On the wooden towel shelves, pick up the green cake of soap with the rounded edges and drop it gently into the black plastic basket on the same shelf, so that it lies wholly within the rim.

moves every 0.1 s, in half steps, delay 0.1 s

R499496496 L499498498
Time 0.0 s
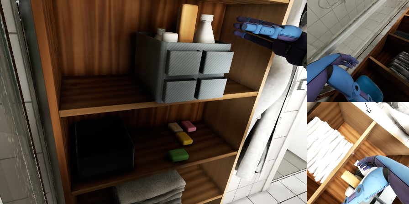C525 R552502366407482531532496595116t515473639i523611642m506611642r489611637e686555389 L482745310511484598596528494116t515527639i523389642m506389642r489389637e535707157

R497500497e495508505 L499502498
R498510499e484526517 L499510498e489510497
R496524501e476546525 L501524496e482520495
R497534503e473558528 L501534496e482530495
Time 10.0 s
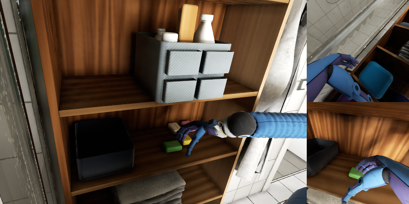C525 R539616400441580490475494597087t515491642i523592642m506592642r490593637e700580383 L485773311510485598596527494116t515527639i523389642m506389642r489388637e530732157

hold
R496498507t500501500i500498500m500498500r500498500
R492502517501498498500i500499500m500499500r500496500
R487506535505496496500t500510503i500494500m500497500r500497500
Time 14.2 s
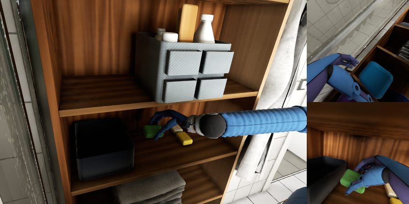C525 R508606408428569508472460587054t514509646i523578642m506578642r490579637e675577396 L485773311510485598596527494116t515527639i523389642m506389642r489388637e530732157

R418454453519498509500e413474516
R417470451518496503500e410472511
R419486450516494500500e411476509
R432504459515490496500t504536499e425486507
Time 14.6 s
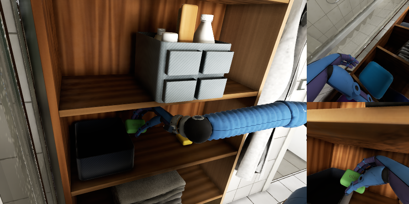C525 R488597398423562516473445579054t514509646i523578642m506578642r490579637e652570400 L485773311510485598596527494116t515527639i523389642m506389642r489388637e530732157

R448508471513490494500e443492506
R468510482507492496500e464500506
R483506490505494496500e483502505
R495502495e495504504
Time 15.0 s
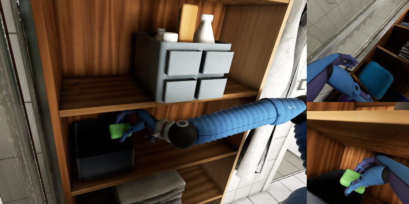C525 R478599393424563516467441574054t516508645i523577642m506578642r490579637e644568400 L485773311510485598596527494116t515527639i523389642m506389642r489388637e530732157

Re499504502
hold
R502494499
hold
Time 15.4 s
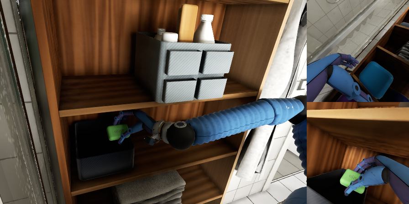C525 R477600392425564516465440572054t516508645i523577642m506578642r490579637e643569400 L485773311510485598596527494116t515527639i523389642m506389642r489388637e530732157

Rt502536500r500496500
hold
R504496499
hold
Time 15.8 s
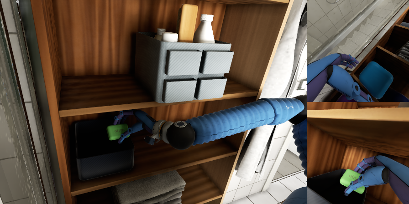C525 R477600392425564516465440572054t516508645i523577642m506578642r490579638e643569400 L485773311510485598596527494116t515527639i523389642m506389642r489388637e530732157

hold
hold
R498500499499502502500
R493504498499504502500
R485512498494510502500
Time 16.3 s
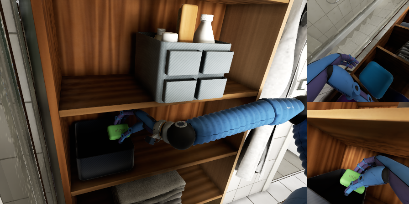C525 R477600393424563516466440573054t516508645i523577642m506578642r490579638e643569401 L485773311510485598596527494116t515527639i523389642m506389642r489388637e530732157

R479518498492514500500
R479530500487510491500e463492500
R487536504485502483500t501535500m499486497r501495499e476488494
R493534506490492480500e495490495
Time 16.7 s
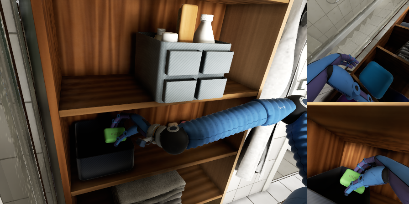C525 R474605393427566518471446579054t516508645i523577642m506578642r490579638e636569401 L485773311510485598596527494116t515527639i523389642m506389642r489388637e530732157

R498534507496482478500
R499532502498478480500
R495530497501480483500
R495530495504482484500
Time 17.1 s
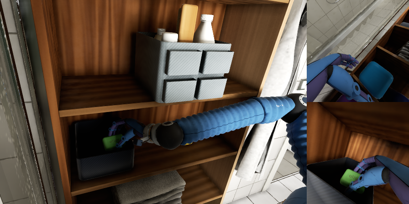C525 R472615394437578506453456576054t515509645i523577642m505578643r490579638e635567400 L485773311510485598596527494116t515527639i523389642m506389642r489388637e530732157

R494528493504484486500
R493524491505486488500
R494522493504488491500e486492496
R496516493504490491500e488490495
